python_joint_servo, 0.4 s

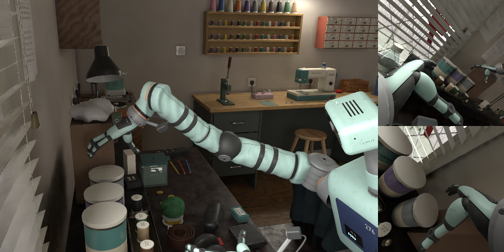R joints 115 45 -28 43 78 -105 26, 767 -284 179, 15 -23 -96, 97 24 9, 81, tips 13 -27 92, 18 106 93, 3 106 94. L joints 62 51 -26 128 39 -51 147, 576 35 100, 22 -98 0, -98 -22 -1, 81, tips 12 28 93, 18 -105 93, 3 -106 95. Torso joints 93. Camera 789 618 539, -24 -92 -29, -97 25 2
right.servo_j([2.013, 0.793, -0.489, 0.745, 1.353, -1.841, 0.448])
right.gripper.move(0.081)
right.move_thumb(0.013, -0.027, 0.092)
right.move_index(0.018, 0.106, 0.093)
right.move_middle(0.003, 0.106, 0.094)
left.servo_j([1.089, 0.898, -0.454, 2.229, 0.676, -0.883, 2.558])
left.gripper.move(0.081)
left.move_thumb(0.012, 0.028, 0.093)
left.move_index(0.018, -0.105, 0.093)
left.move_middle(0.003, -0.106, 0.095)
torso.move(0.093)

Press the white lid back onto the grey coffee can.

right.servo_j([1.937, 0.932, -0.450, 1.126, 1.675, -2.234, 0.817])
right.move_thumb(0.013, -0.027, 0.093)
right.move_middle(0.003, 0.106, 0.095)
left.servo_j([1.088, 0.897, -0.455, 2.228, 0.675, -0.882, 2.557])
left.move_thumb(0.013, 0.028, 0.092)
left.move_index(0.018, -0.106, 0.093)
